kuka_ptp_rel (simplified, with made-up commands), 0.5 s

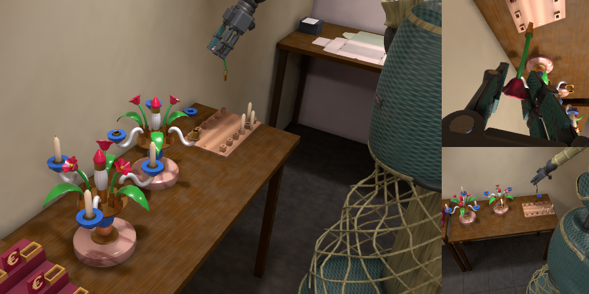R joints 162 12 1 126 24 -8 127, 689 -223 343, 49 21 -84, -41 91 -1, 31. Torso joints 664. Base. Camera 726 1263 885, -4 -85 -53, -100 0 8

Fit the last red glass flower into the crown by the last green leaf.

PTP_REL {A1 -2.88, A2 -0.22, A3 10.59, A4 -6.79, A5 -6.63, A6 -9.65, A7 -3.33}
GRIP(1.4)
SET_torso({t1 -1.1})
